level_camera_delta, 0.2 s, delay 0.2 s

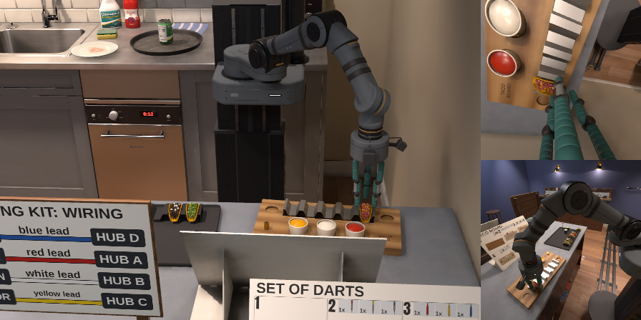R 322 976 1553, 1 100 0, -76 1 65, 37. Base. Camera 1917, -1 48 88, 100 3 0

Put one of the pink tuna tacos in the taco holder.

R500500500500500500515 B500500500
